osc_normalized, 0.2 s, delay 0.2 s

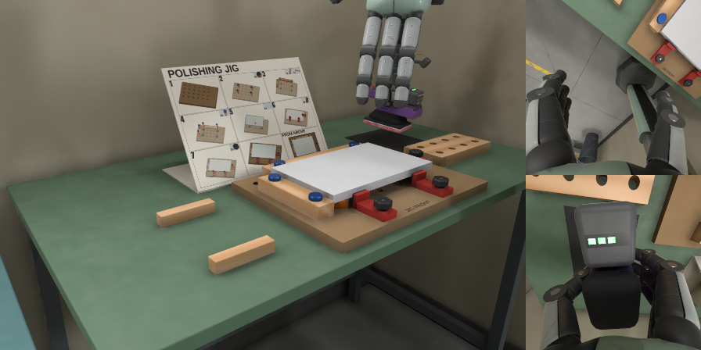R 452 -411 142, 0 -1 -100, 34 94 -1, 46, tips 0 -34 145, 23 29 147, 0 29 147, -23 29 146. L 380 331 306, -1 0 -100, -1 -100 0, 126, tips 0 76 145, 23 -74 146, 0 -74 147, -23 -74 147. Base. Camera 305 958 405, 36 -86 -36, -92 -39 0

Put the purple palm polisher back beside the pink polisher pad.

[-0.008, -0.096, -0.103, 0.002, 0.001, -0.172, 0.51, 0.000, 0.000, 0.000, 0.000, 0.000, 0.000, 0.000, 0.000, 0.000, 0.000, 0.000, 0.000, 0.000, 0.000, 0.000, 0.000, 0.000, 0.000, -1.00, 0.000, 0.000, 0.000, 0.000, 0.000, 0.000, 0.000, 0.000, 0.000, 0.000, 0.000, 0.000, 0.000, 0.000, 0.000]
